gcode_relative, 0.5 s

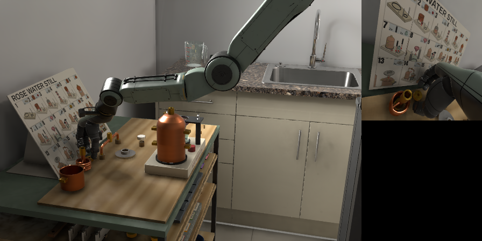R 769 -19 912, 5 6 -100, 77 -64 0, 44, tips 19 24 149, 31 88 150, 9 88 150, -13 48 79. Base. Camera 137 1228 1504, 23 -91 -33, -97 -25 1

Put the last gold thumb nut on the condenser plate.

G91 G1 X3.3 Y-4.3 Z-21.2 A0.0 B0.0 C0.0 S43.8
